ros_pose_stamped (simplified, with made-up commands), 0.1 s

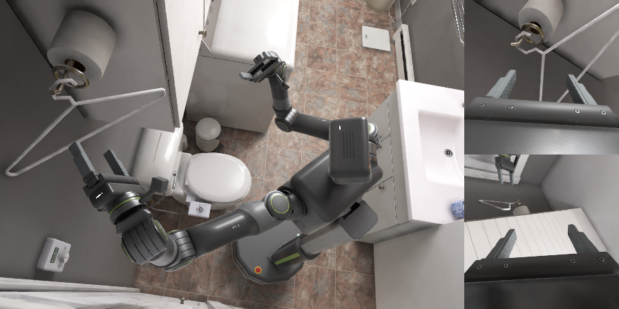R 481 44 1659, -8 73 68, -18 -68 71, 90. L 387 585 1853, 100 -6 1, -2 -44 -90, 88. Camera 44 569 2459, 27 -31 -91, -61 -78 9
right_pose: {position: {x: 0.4810, y: 0.0435, z: 1.6593}, orientation: {x: -0.071, y: 0.394, z: 0.914, w: 0.067}}
right_gripper: {position: 0.0903}
left_pose: {position: {x: 0.3867, y: 0.5848, z: 1.8533}, orientation: {x: -0.586, y: 0.390, z: -0.614, w: 0.358}}
left_gripper: {position: 0.0883}

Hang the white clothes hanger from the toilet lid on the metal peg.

finished: true
